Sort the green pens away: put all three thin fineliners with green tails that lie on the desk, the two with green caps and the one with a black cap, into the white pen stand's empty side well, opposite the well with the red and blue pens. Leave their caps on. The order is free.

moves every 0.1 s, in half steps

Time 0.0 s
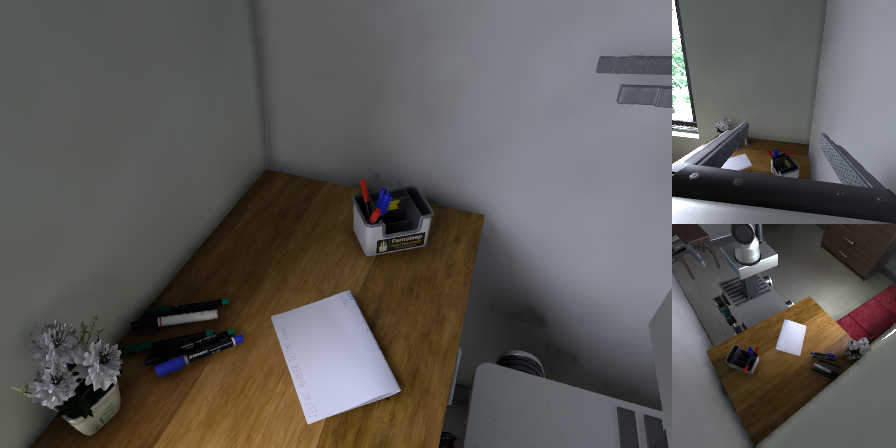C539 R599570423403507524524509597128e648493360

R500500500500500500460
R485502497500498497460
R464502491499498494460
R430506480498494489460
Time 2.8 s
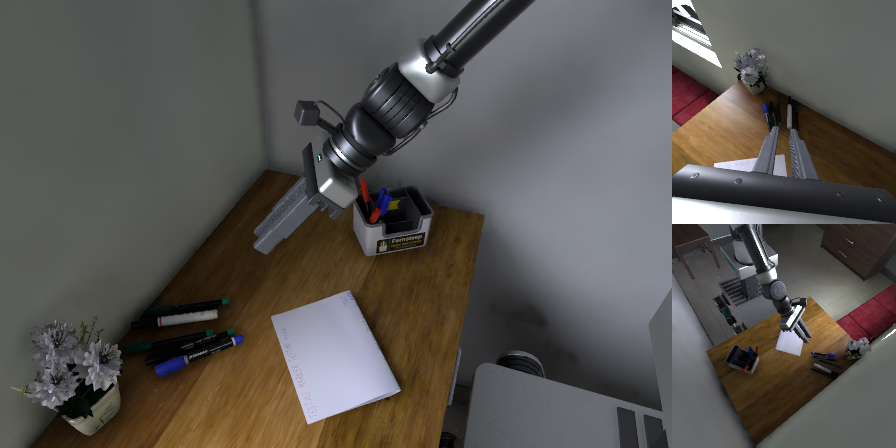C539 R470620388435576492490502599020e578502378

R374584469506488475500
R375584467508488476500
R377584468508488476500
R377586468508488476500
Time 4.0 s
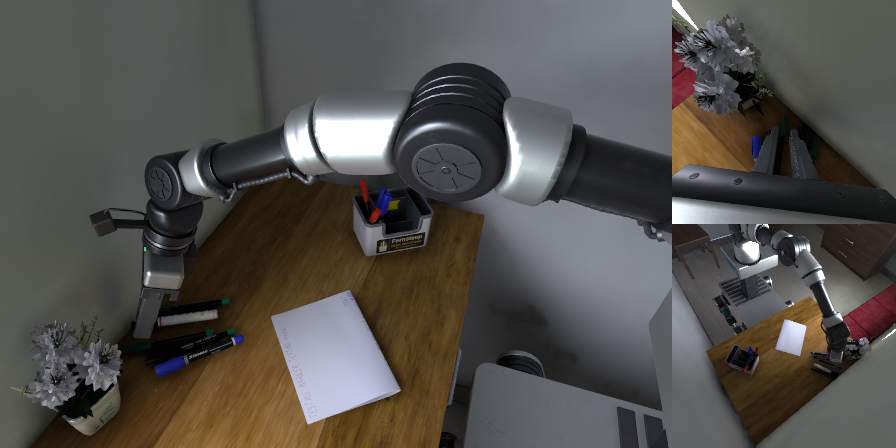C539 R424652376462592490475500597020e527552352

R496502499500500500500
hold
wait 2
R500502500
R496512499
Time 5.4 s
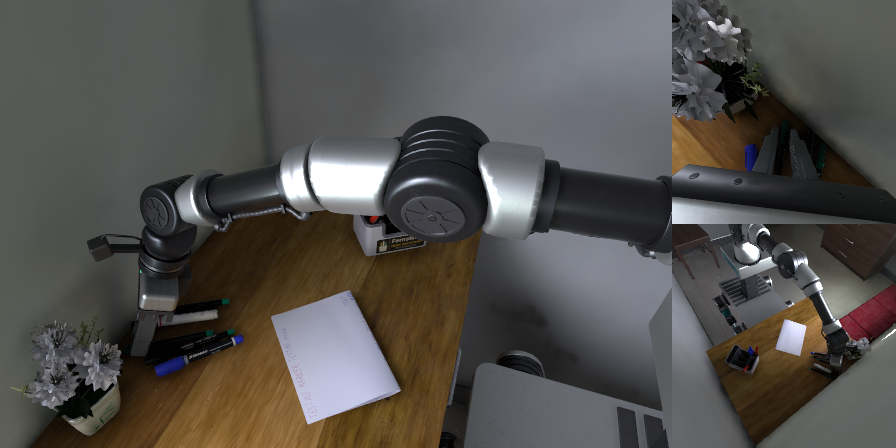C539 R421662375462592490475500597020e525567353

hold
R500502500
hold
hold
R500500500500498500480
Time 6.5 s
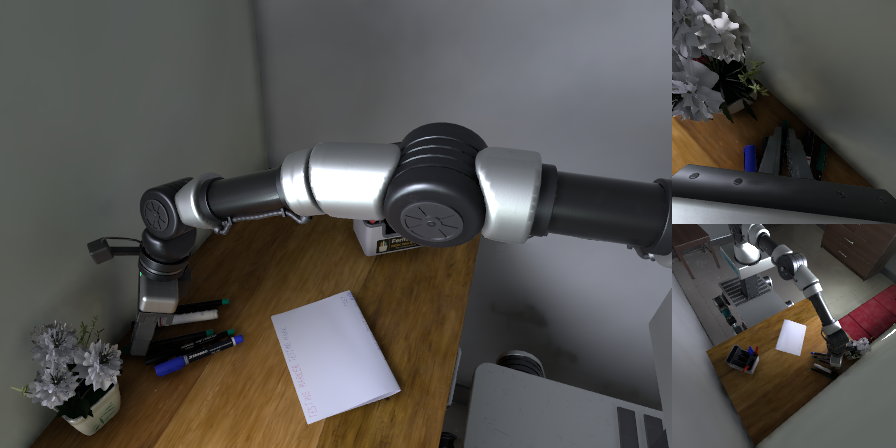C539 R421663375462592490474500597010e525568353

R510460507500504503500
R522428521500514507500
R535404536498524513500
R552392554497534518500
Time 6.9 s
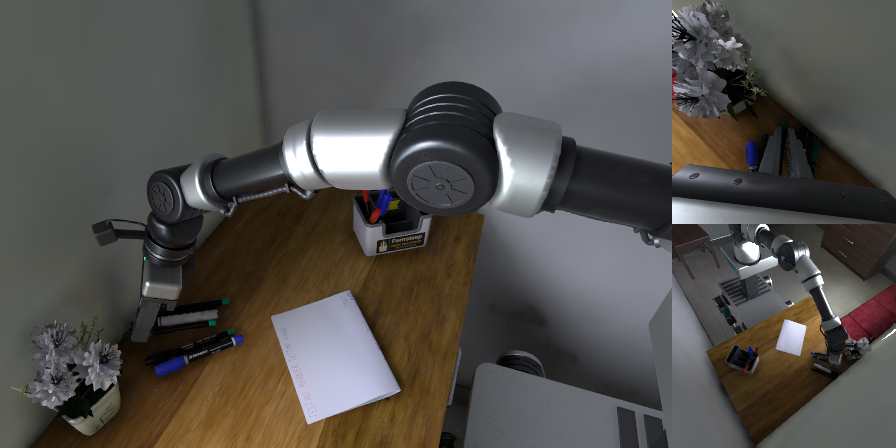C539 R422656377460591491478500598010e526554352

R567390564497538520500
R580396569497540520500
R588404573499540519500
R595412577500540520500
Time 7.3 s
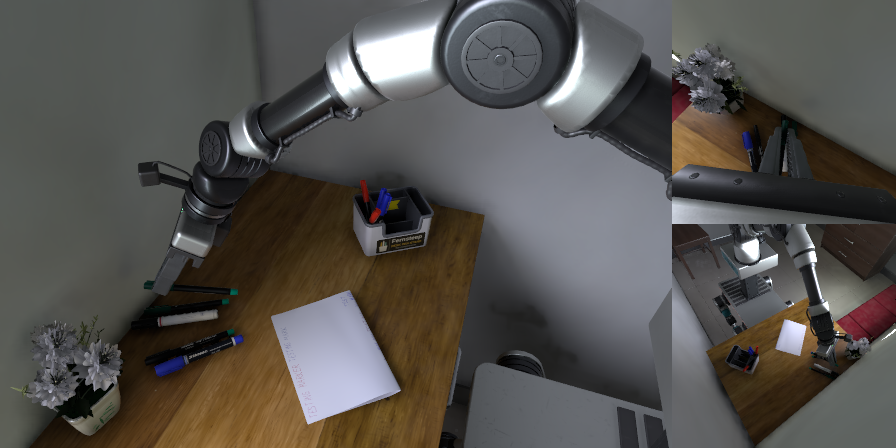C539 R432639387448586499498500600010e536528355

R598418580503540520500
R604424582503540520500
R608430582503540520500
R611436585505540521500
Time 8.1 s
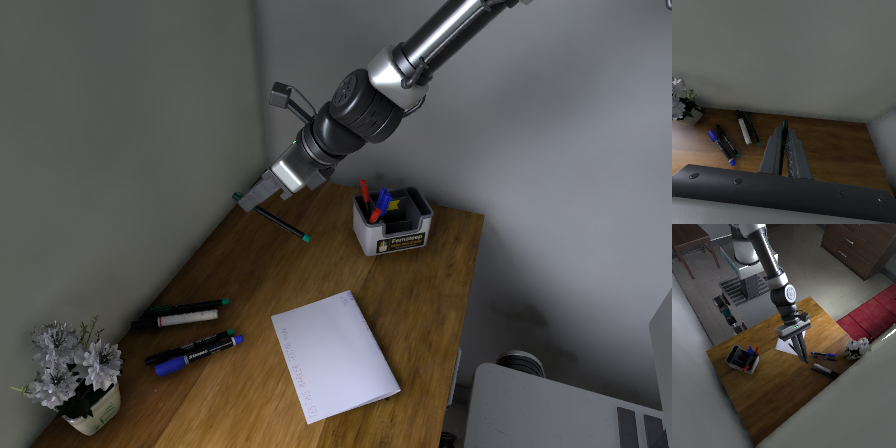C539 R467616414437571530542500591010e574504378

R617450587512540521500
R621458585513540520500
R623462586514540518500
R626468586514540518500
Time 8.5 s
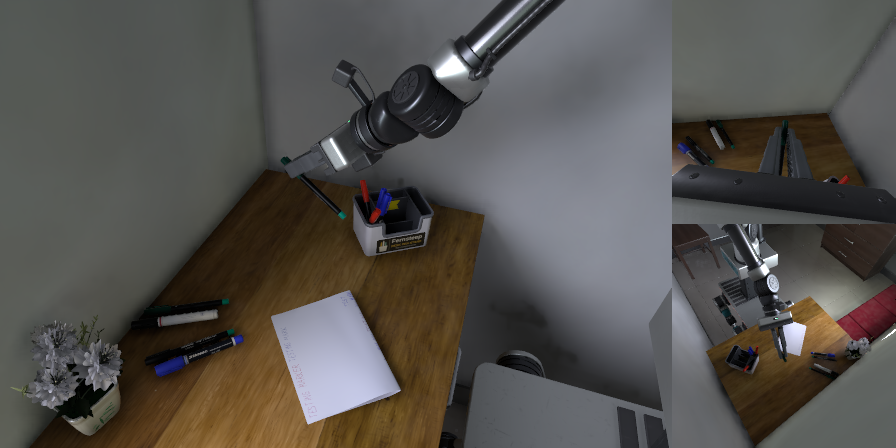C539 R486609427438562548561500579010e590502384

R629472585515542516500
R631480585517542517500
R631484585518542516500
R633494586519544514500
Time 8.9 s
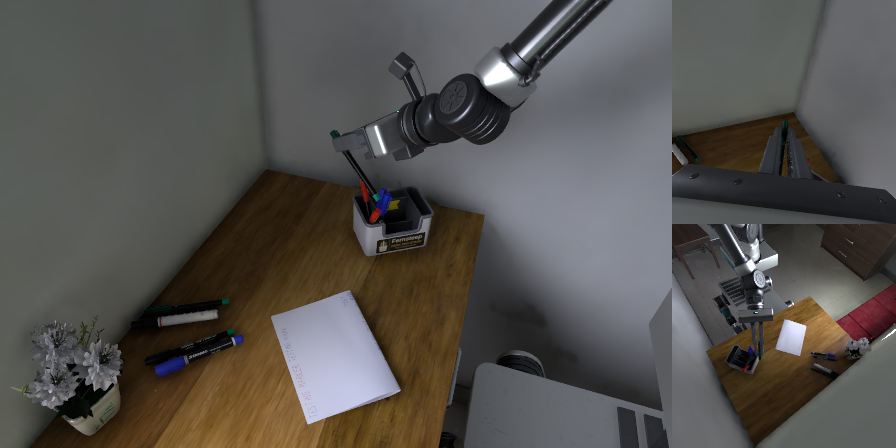C539 R503606439444553563575500566010e600501386

R633502586520544513500
R630514584522546511500
R625526580522546511500
R609540568522544511500
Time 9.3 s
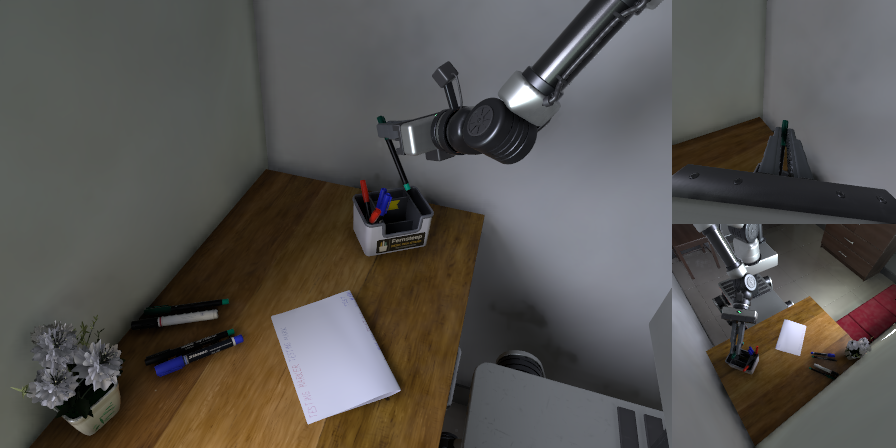C539 R523606452457542580588500547010e604505391

R590552557521540508500
R562554541516530505500
R537550527513522502500
R519534514
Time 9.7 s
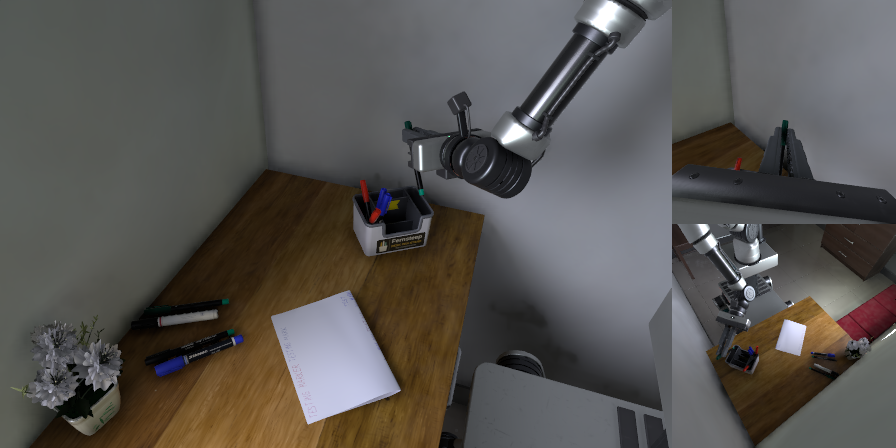C539 R538614461474531591596500527010e601517401

hold
hold
hold
hold
R500506500
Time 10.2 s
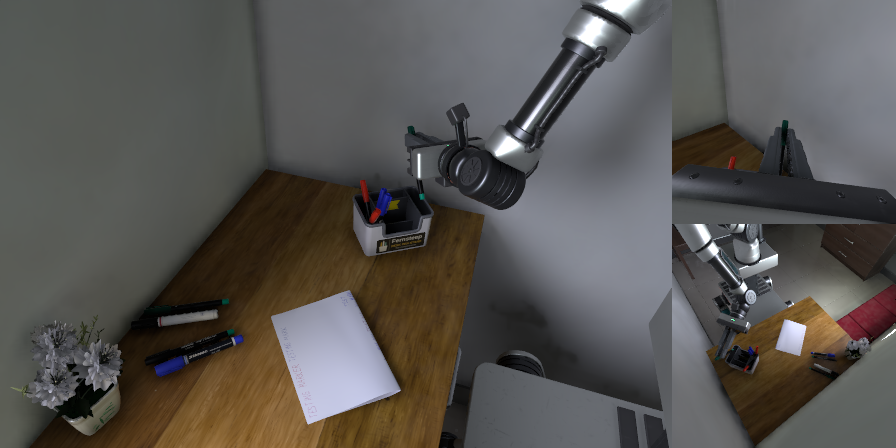C539 R539617462477529593597500525010e600520403

R500512497499502502500
R499526494
R500540490
R500556487
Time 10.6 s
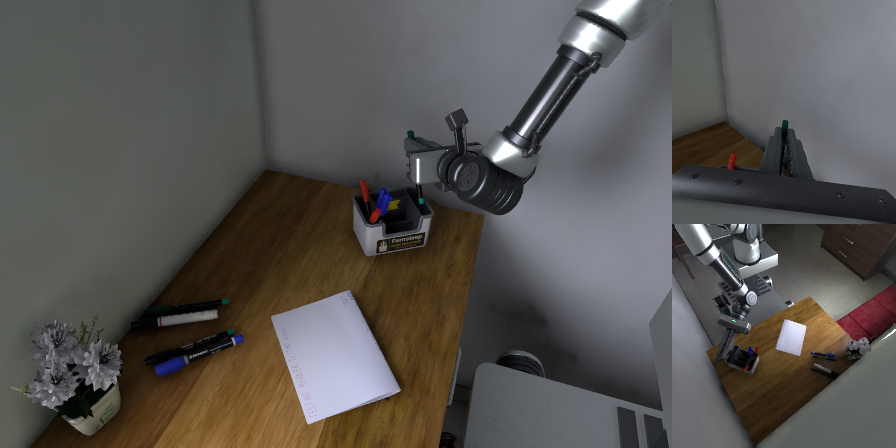C539 R539619462477530593597500524010e599523405

R500568483
R501576481
R503576482
R503566482
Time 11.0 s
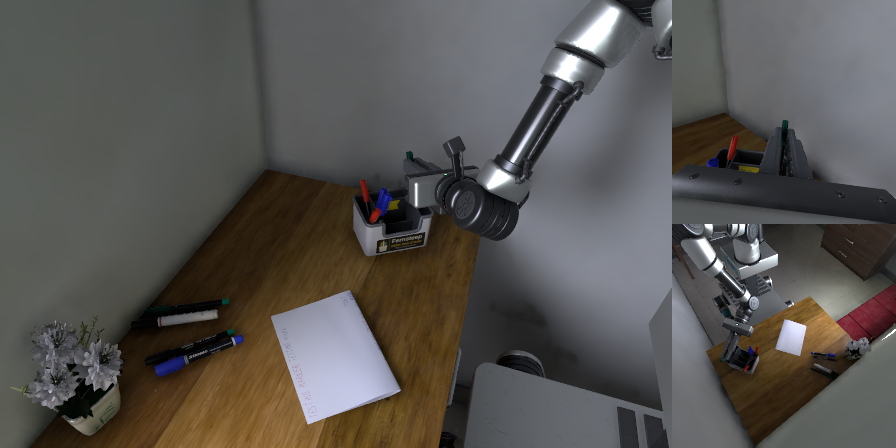C539 R539631459477530593597501524010e595533409

R502552487
R503538490
R502526491
hold
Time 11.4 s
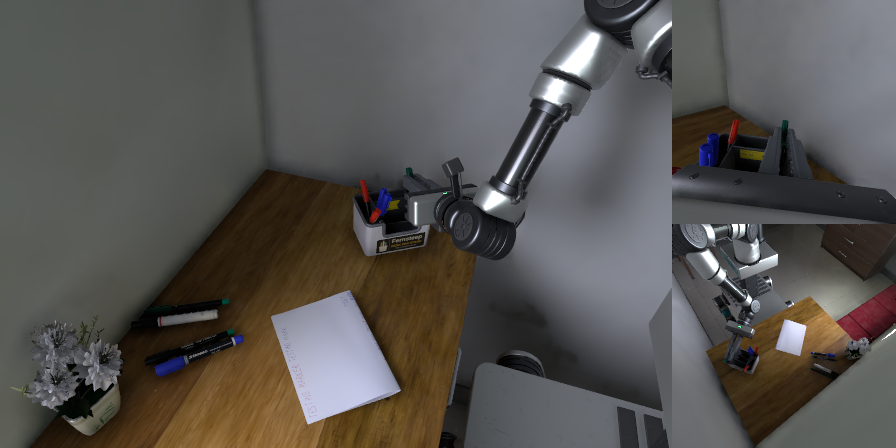C539 R539638457477530593597501524010e593540412

hold
R500502500
hold
hold
R500500500500500500511
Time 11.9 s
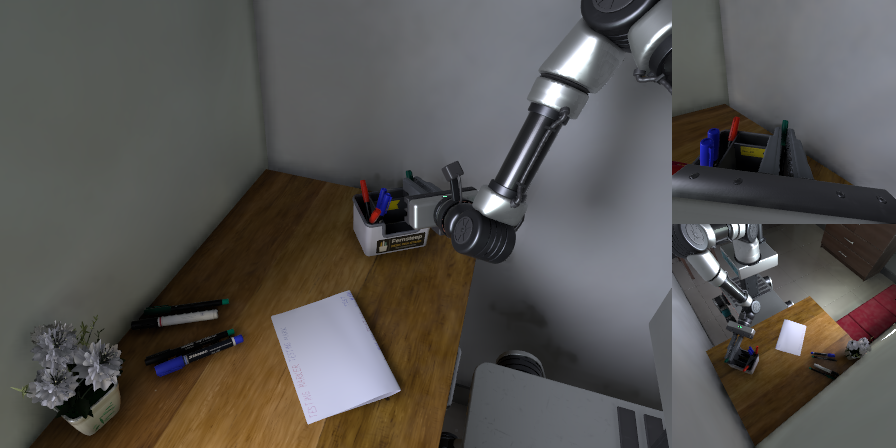C539 R539639457477530593597501524010e593541412

hold
hold
hold
R500490497
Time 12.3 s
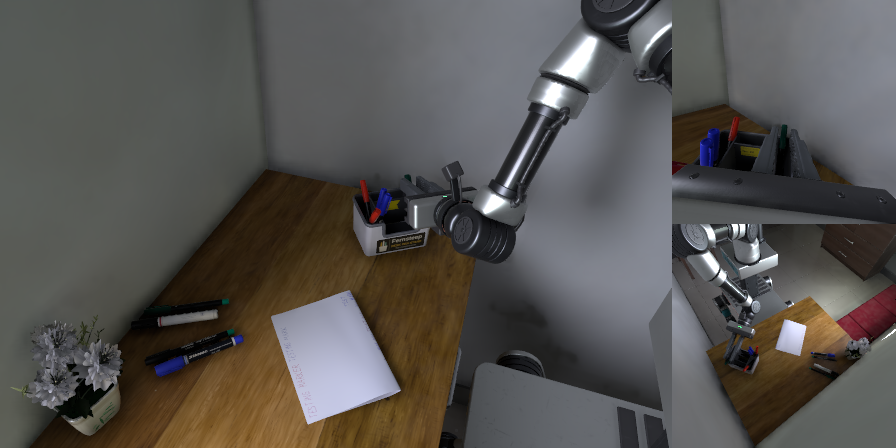C539 R539639457477530593597501524021e593541412

R500470493
R494444481496492499500
R484418468491480498500
R464408451485468497500
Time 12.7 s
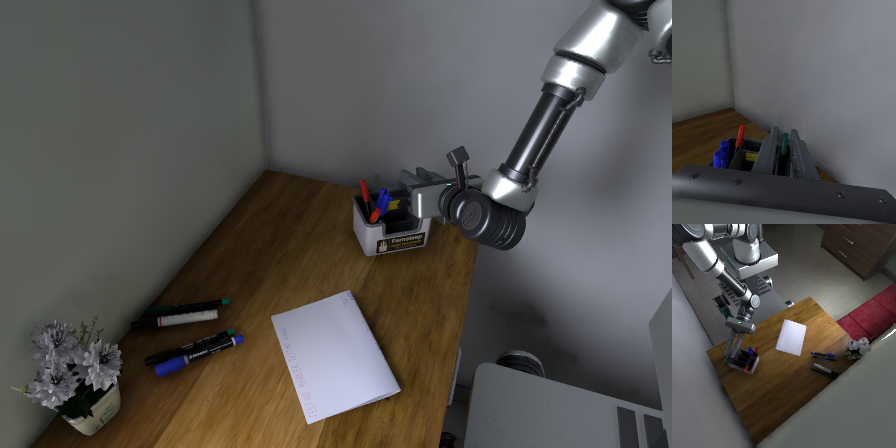C539 R538630454472532591596501529021e595533409

R442414437480460493500
R419432425480456490500
R402454417480452487500
R393476413480452487500
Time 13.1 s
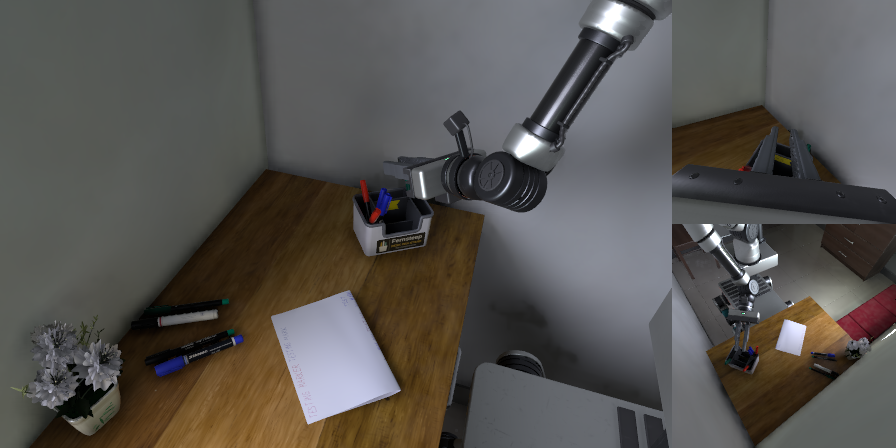C539 R528620444457542580588501547021e600514399

R385490413481452486500
R384500412481452486500
R383508413482452484500
R385514413483452483500
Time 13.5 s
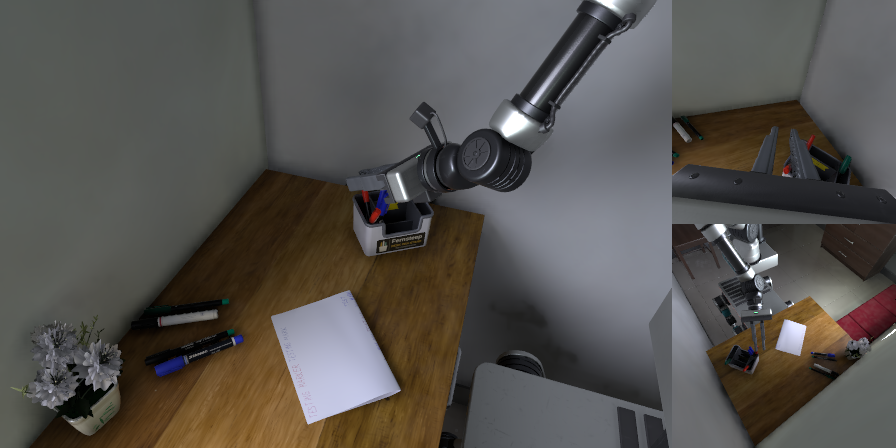C539 R508620429441554560571500570021e598508393

R384518414485452484500
R385522413486452482500
R387524414486452482500
R389526415487452480500
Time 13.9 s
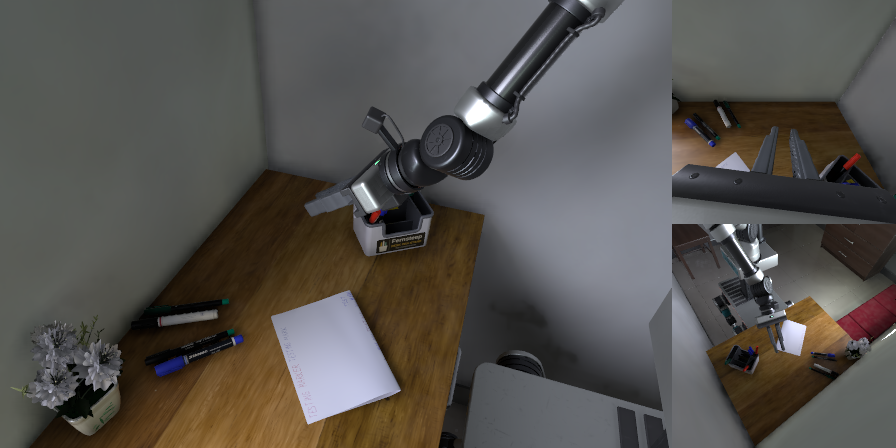C539 R490623416434564539551500586021e591508391

R389528415488452479500
R390530416491452478500
R391532415492452477500
R393534416494452478500
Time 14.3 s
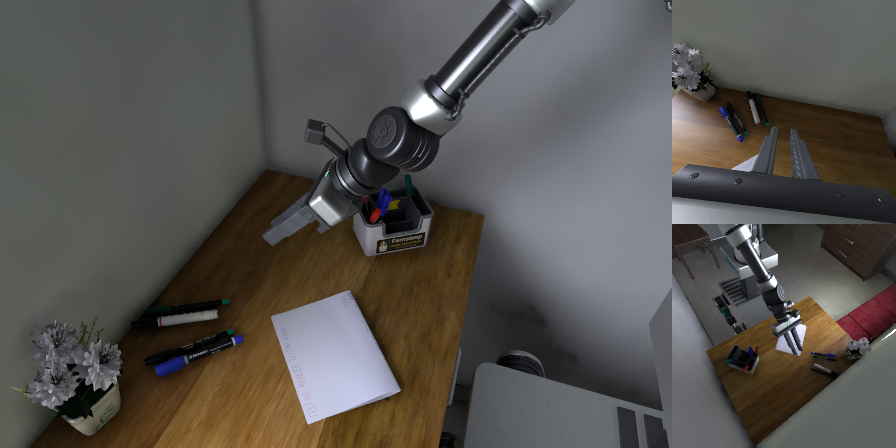C539 R473628403435574519528500596021e578509387

R395534417495452476500
R393536419497452478500
R395538420498452476500
R397540421499452477500e387556431
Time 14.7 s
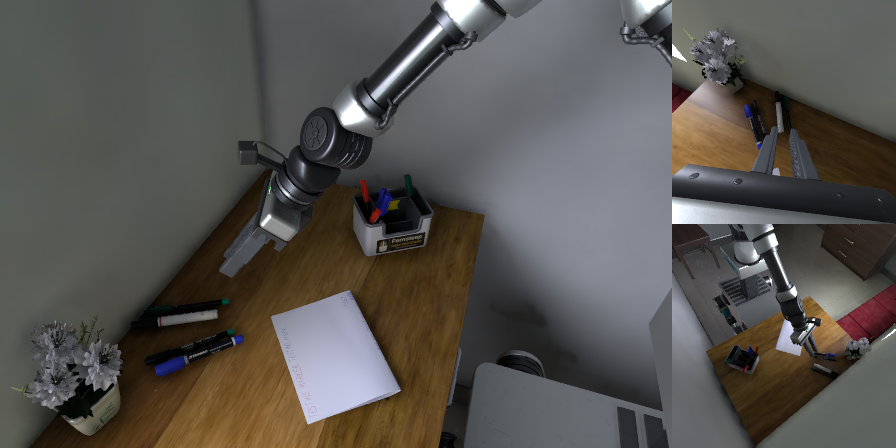C539 R456634391442582501502500600021e560513376

R399544421502452477500e392572438
R403548423504454478500
R404554424505454476500
R408558429507456478500
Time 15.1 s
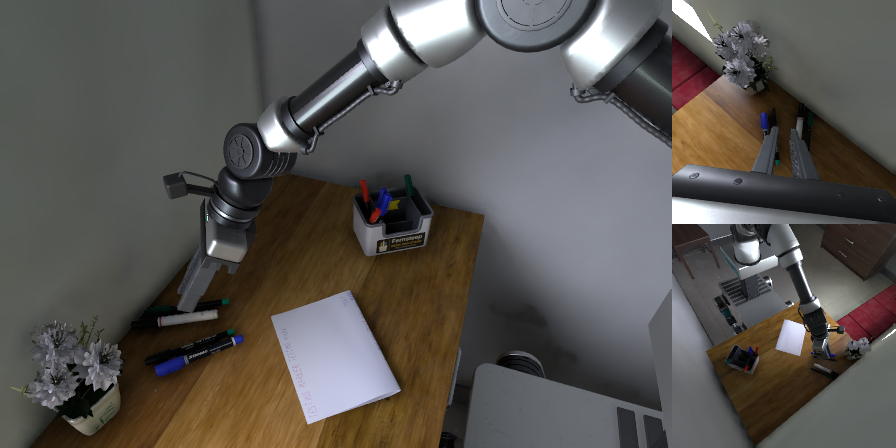C539 R441642379454588489477500597021e544525367

R413558436507458480500
R428554446506464485500
R443548460506476489500
R460536473504486495500
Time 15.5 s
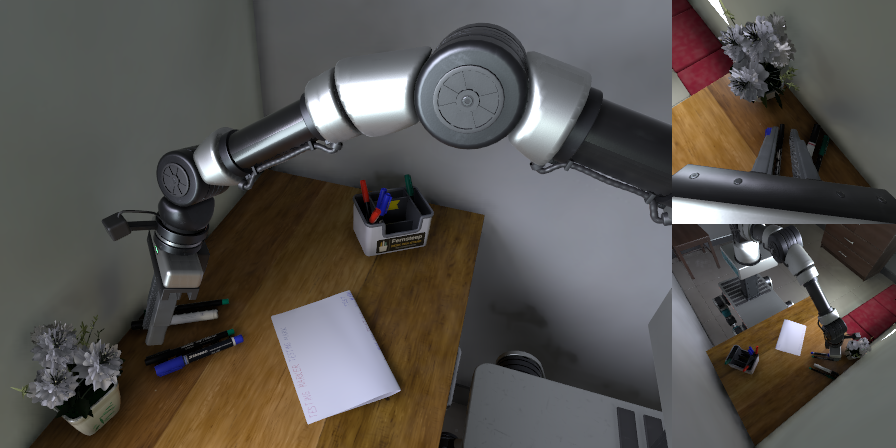C539 R430650371465592484459500591021e531545360

hold
R489510494
hold
hold
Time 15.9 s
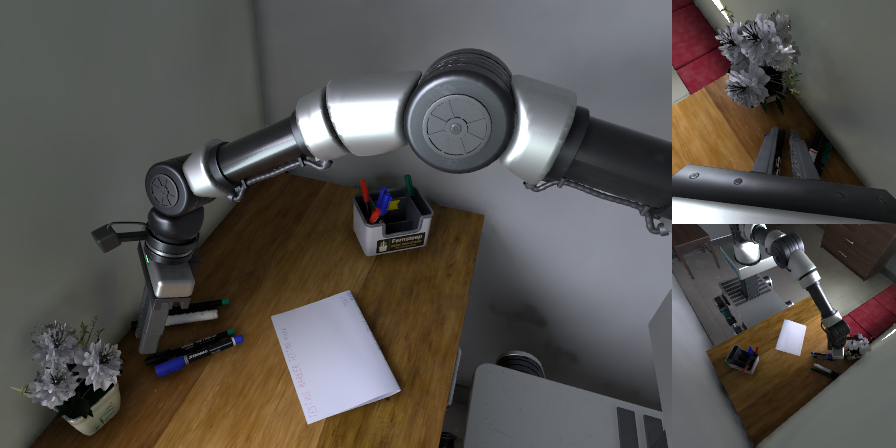C539 R428652370465592484458500591021e529550359

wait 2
R496510499
R491522498
R487536498
R485546497
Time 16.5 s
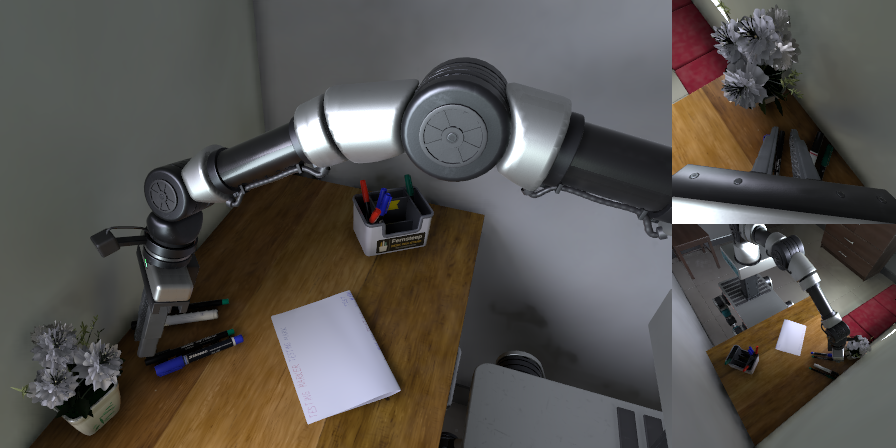C539 R427654369465592484458500591021e529553359

R486544495
R489540494
R491528496
R494520498
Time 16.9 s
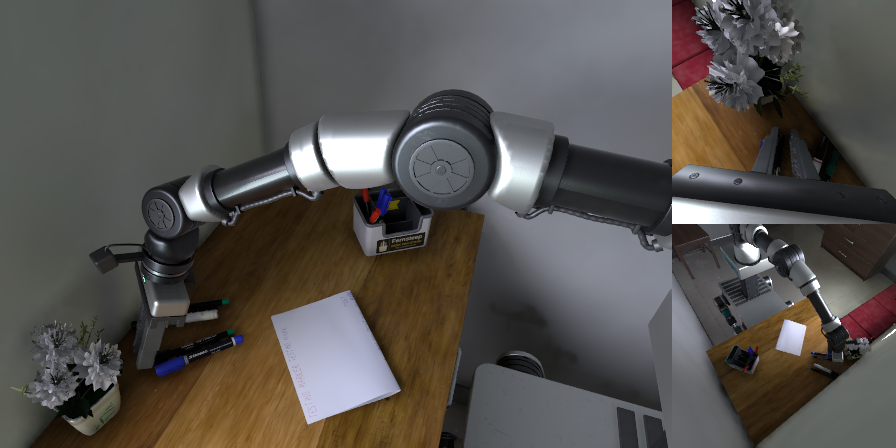C539 R425661369465592484458500591021e527561358

R496512499
R498506499
R498502499500498500500
hold
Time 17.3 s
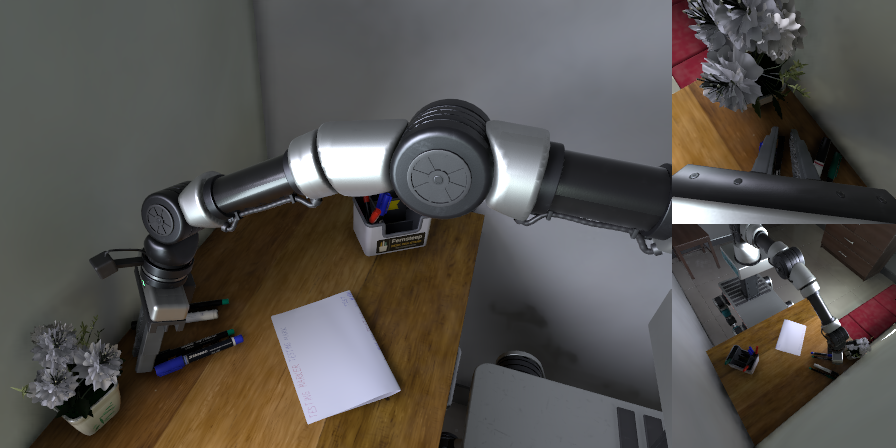C539 R424663368465592484458500591021e527563357

hold
R500500500500500500500
R500502500500500500478
hold
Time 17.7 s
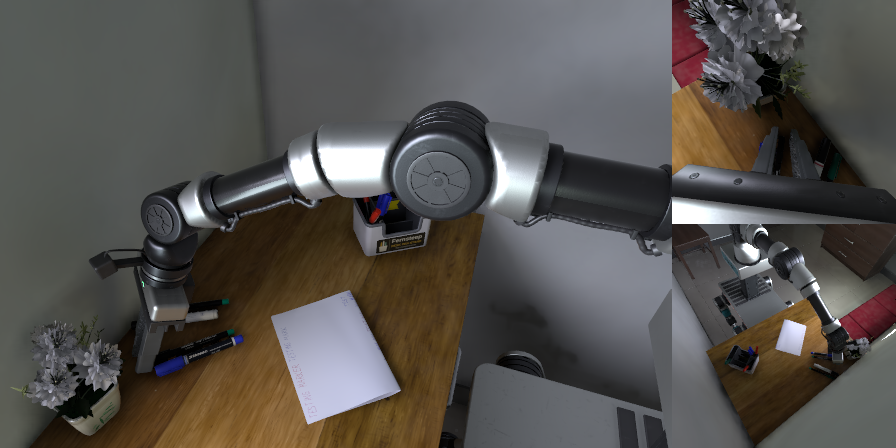C539 R424663368465592484457500590020e527563357

hold
R500500500
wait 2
R502478504500502500500
R506454509499506502500
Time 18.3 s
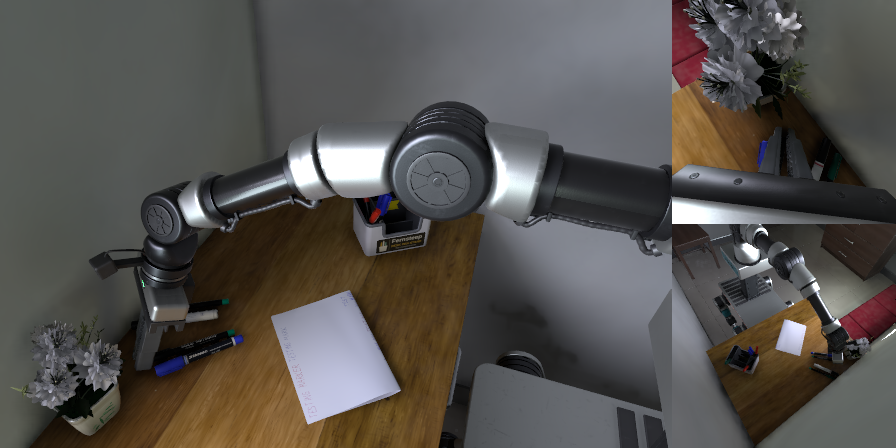C539 R424663368465592484457500590010e527563357

R510422530497516508500
R516398552493526512500
R526386572493536517500
R539382586491540518500
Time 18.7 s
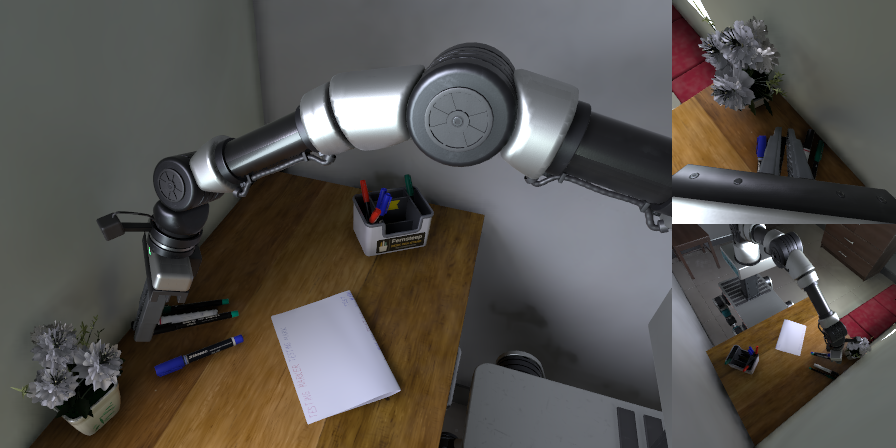C539 R426649375458590486468500595010e531546361

R550388594493544520500
R561396600495544521500
R568404603495544521500
R577410604496542522500e596398546
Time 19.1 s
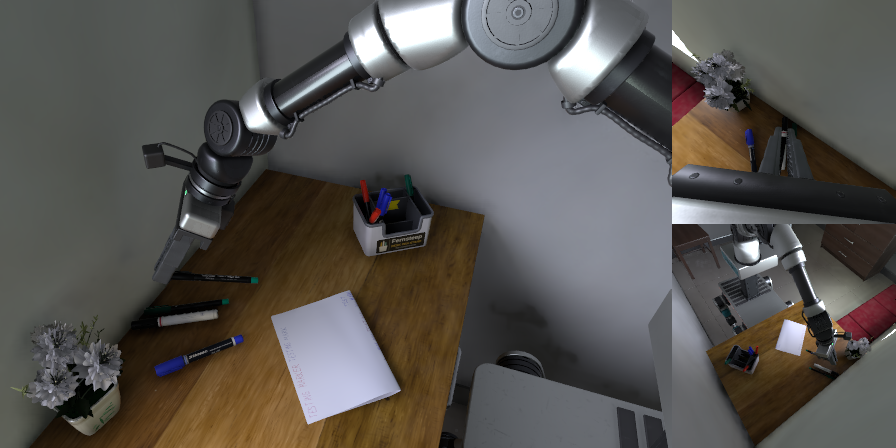C539 R434632389446584494491501600010e543526367

R585416607497542520500e602408548
R590422607499542522500e604418547
R593428606499542522500
R599434605502542521500
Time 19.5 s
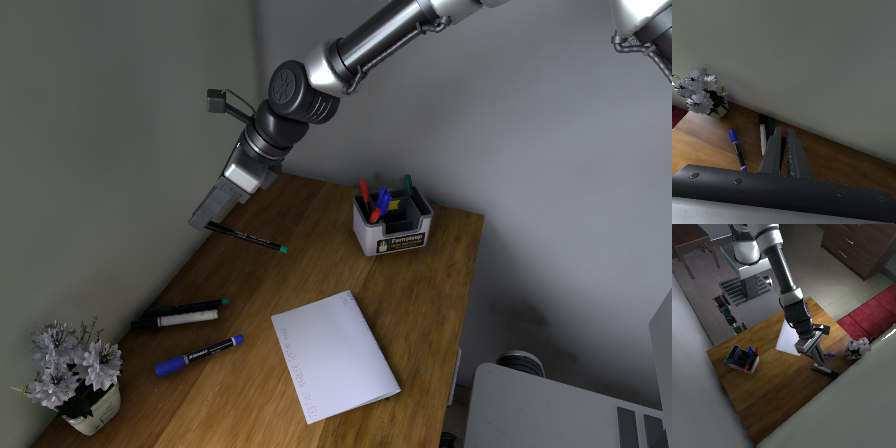C539 R448619406436577507514503599010e559513375

R603440606502542521500
R610444604505542521500
R613448603505542521500
R617452601505540521500
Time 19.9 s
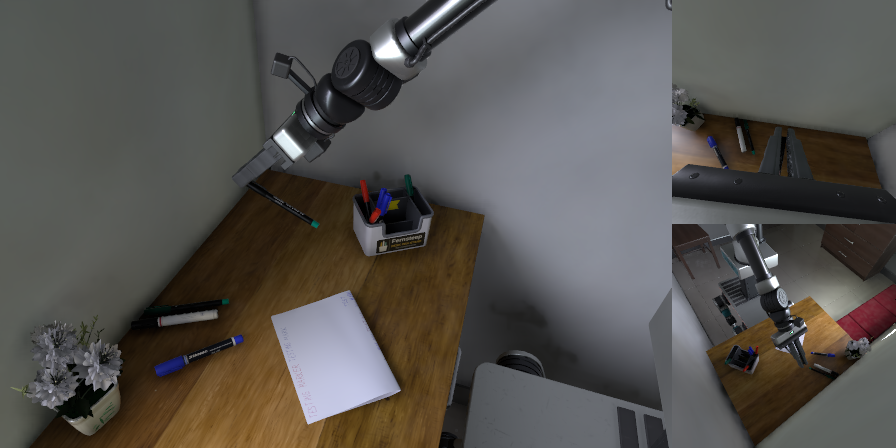C539 R464610422431569523535504593010e577506382

R621456599507540520500e626488546
R625460597507542520500e620494539
R627464594510542520500e613498532
R628468592510542520500e605502526
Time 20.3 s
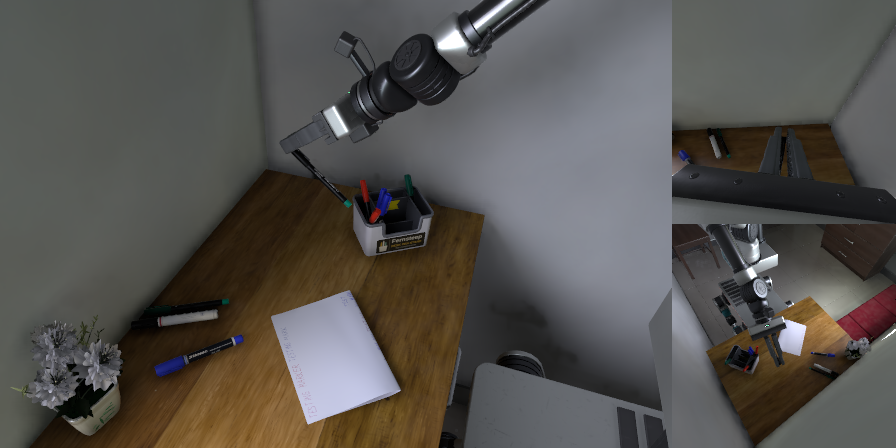C539 R481605436431561538552505585010e596504389

R632476590512542521500e598506523
R636482588513544520500
R640490583515544521500
R642498580516544519500
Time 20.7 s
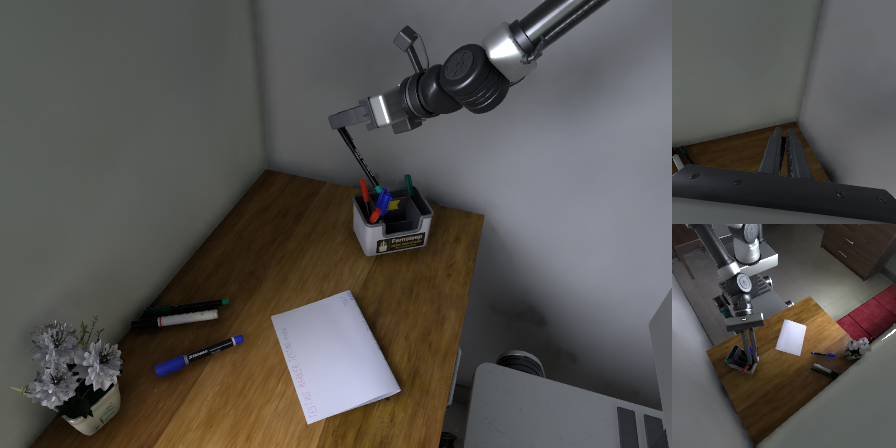C539 R504601452437550560572507569010e611505392

R645510577519546519500
R642520570519546519500
R630536559518546516500
R613546546517542515500
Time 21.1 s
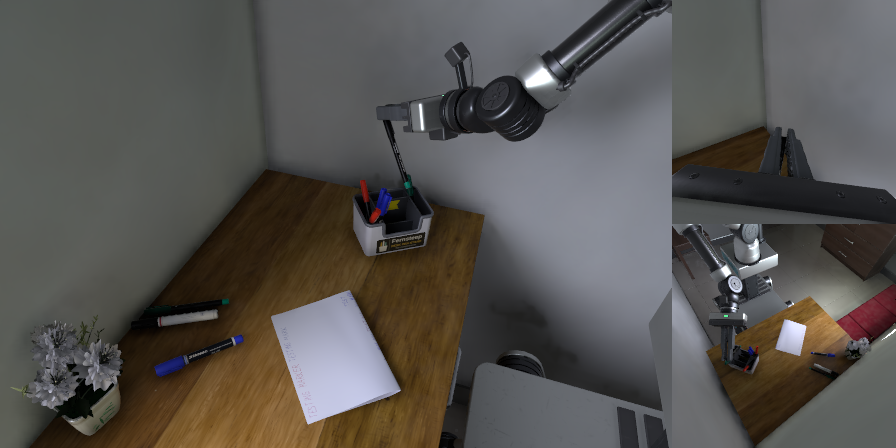C539 R526603463449538577585510551010e620511397

R585550530514534511500
R557546517511524506500
R531532508508514503500
hold
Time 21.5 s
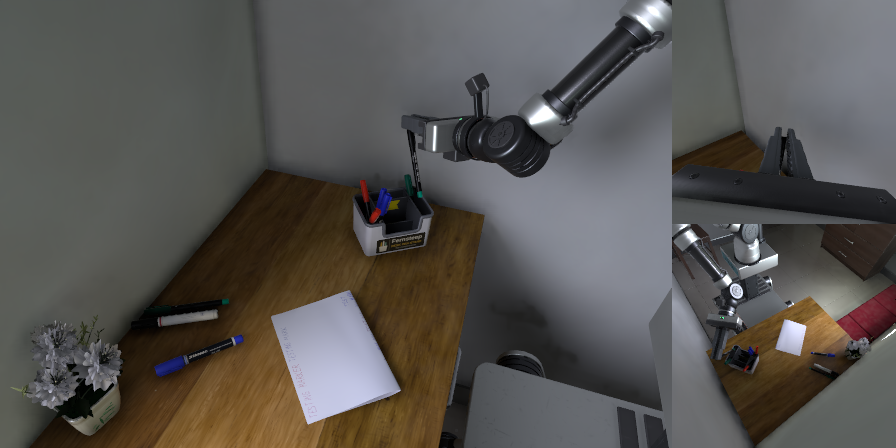C539 R536610467460531586592511539010e621520404

R504508501
hold
hold
hold
R502508501
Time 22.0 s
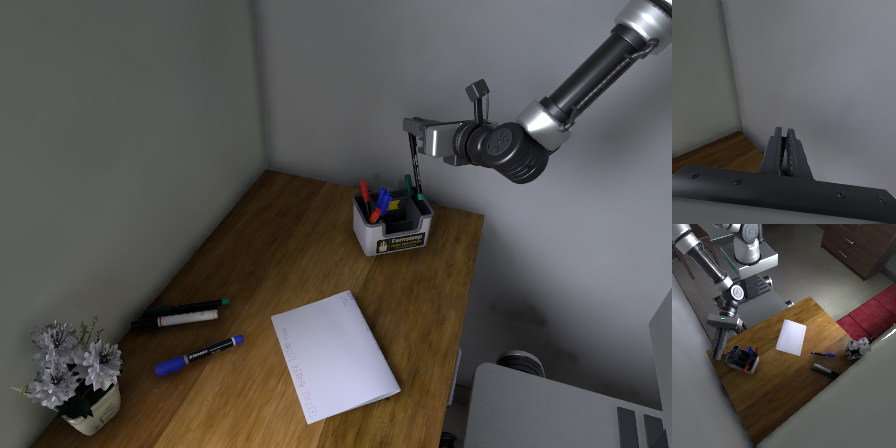C539 R537611467461530587592511537010e621522405

R502518501500498497500
R504536498
R505552494501496496500
R505568486
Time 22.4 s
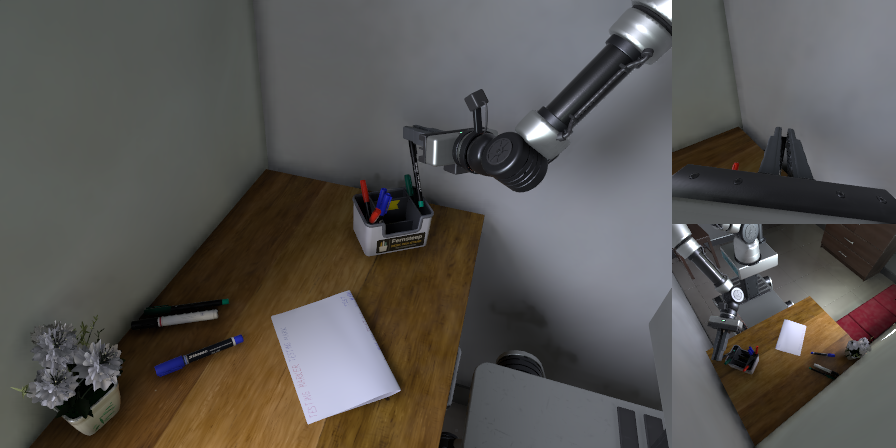C539 R538615467461530587592510538010e620525407

R507578483
R505574479
R505566479
R505548484
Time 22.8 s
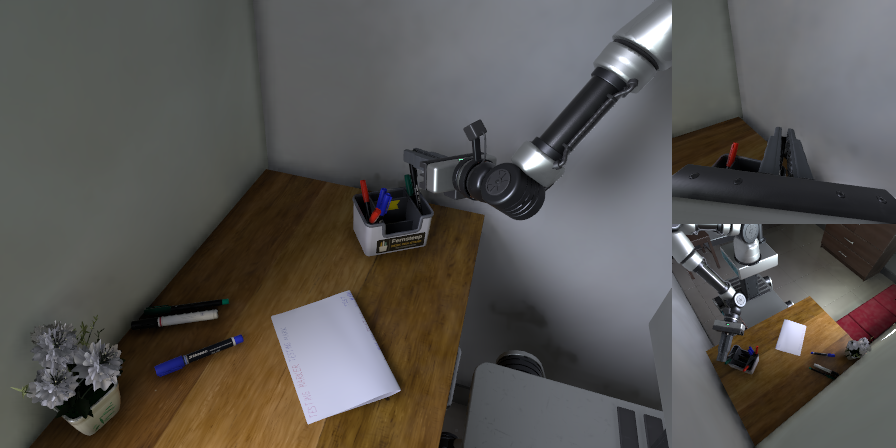C539 R539628464460530587592509539010e619535412

R504534488
hold
hold
R500504500
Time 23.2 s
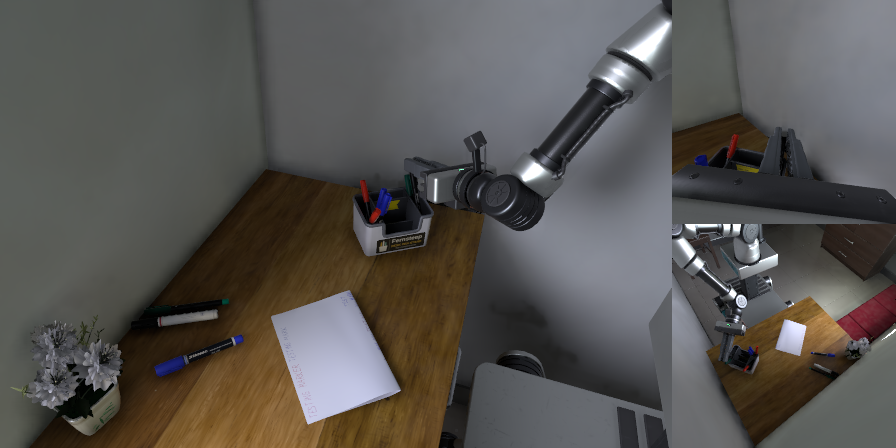C539 R539631462460530587592509539010e619539413

hold
hold
R500500500500500500510
R500500500500500500509
hold
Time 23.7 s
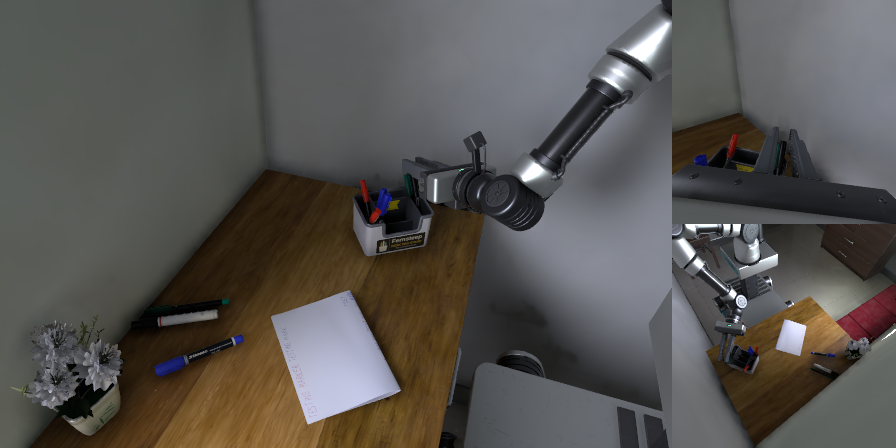C539 R539631462460530587592509539019e619539413

hold
R501490496
R501472488
R489452474497494498500
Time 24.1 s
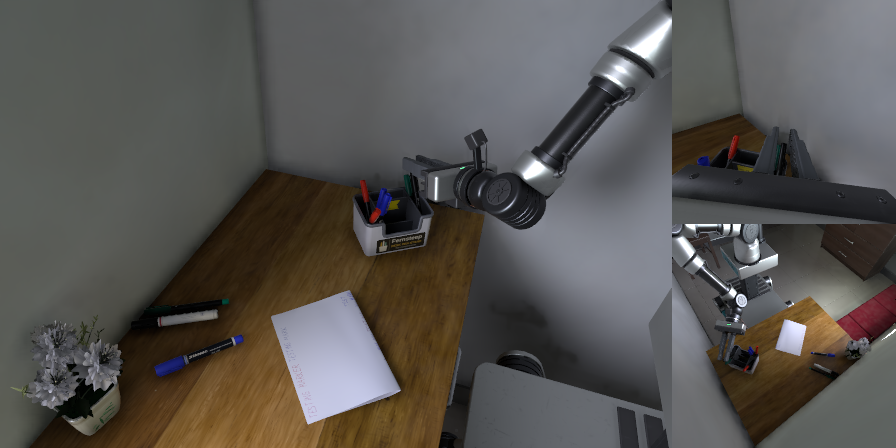C539 R539629461460530587592509539019e619538413

R468438456491484496500
R438438439484472491500
R412454427481464486500e481402449
R393474423480460483500e464418454
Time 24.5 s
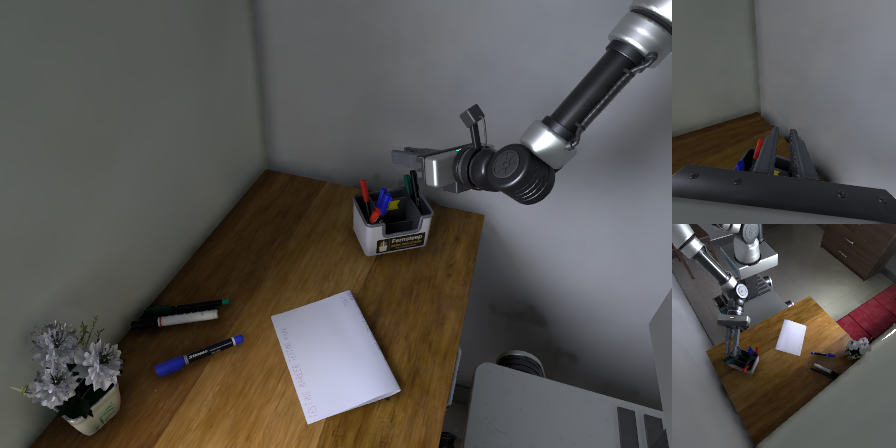C539 R530620453450539578586508551019e619525407

R381492422479456482500e454438461
R377506424480456480500
R375514423480456480500
R376520426483456480500
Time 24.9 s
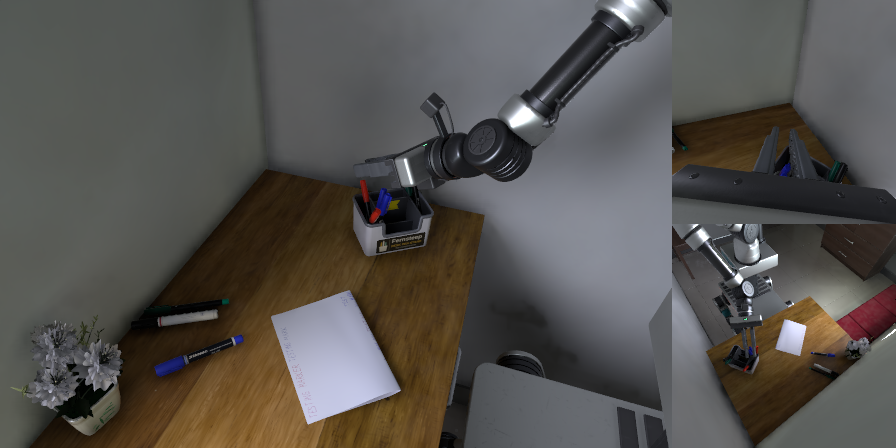C539 R511621441439552560573505569019e611516401

R377524427484456478500
R379526428485456477500
R379530428485456477500
R379532428486456475500
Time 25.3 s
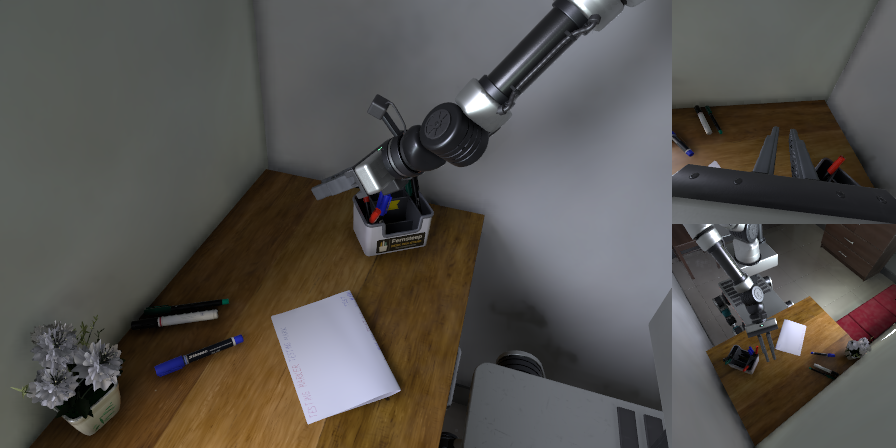C539 R492626430435564541555504583019e599514399

R381534429489456474500
R382536430489456474500
R385538430492456474500
R387538431492456474500
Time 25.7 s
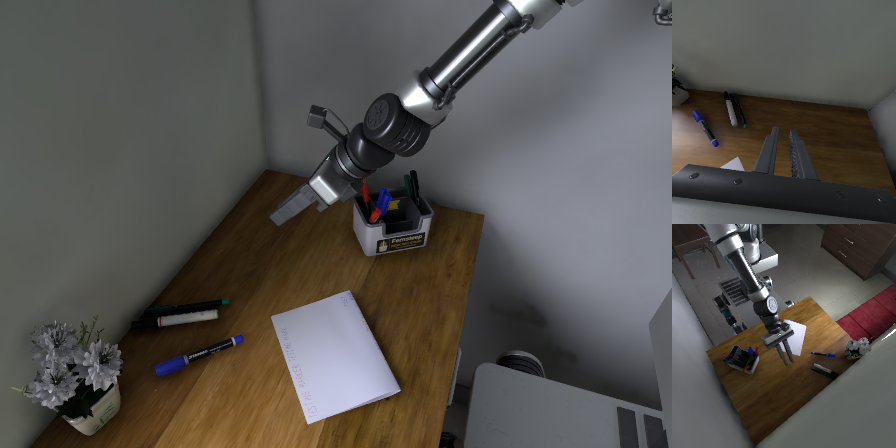C539 R476631421437574524537502593019e580514392

R387538431495456474500
R387540434496456475500
R389542435497456473500e365558420
R392546435500456473500e375578430
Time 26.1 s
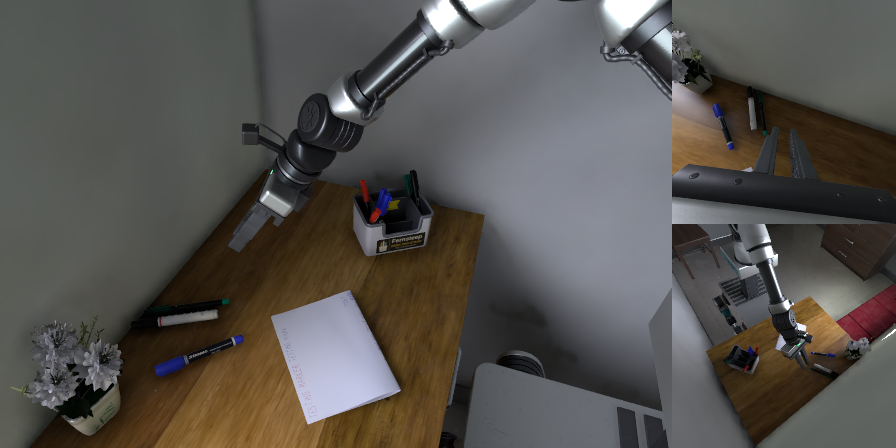C539 R456638410445583505512502599019e557519379

R393552436501456471500
R400556441503458472500
R408556447505462476500
R423552456504468481500
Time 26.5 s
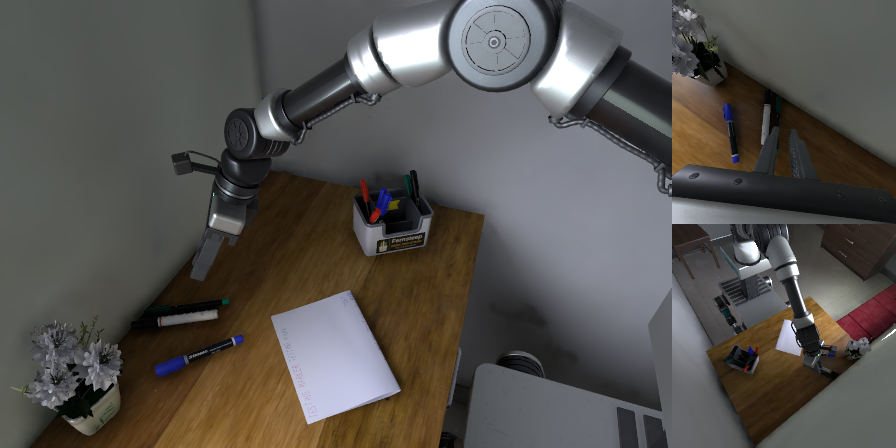C539 R442646402456590496492501600019e540535371

R438546466504478488500
R457534478
R477520488501494498500
R489508494
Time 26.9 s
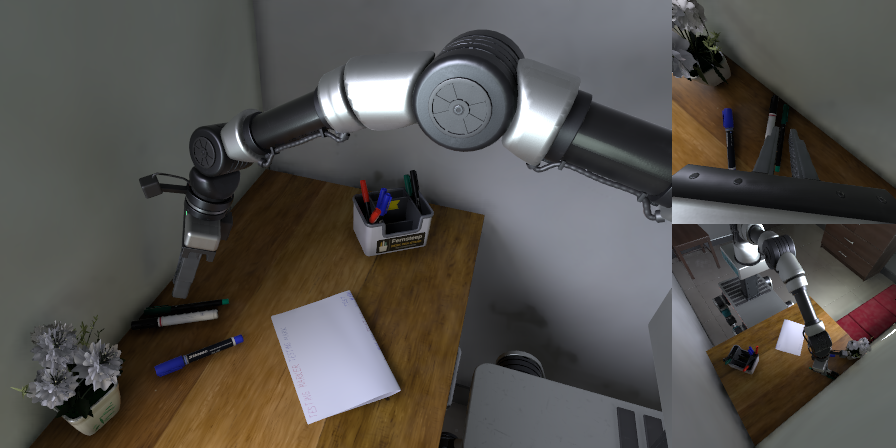C539 R434652397462592493482500598019e533549367

R496502499
hold
hold
hold
R496510502
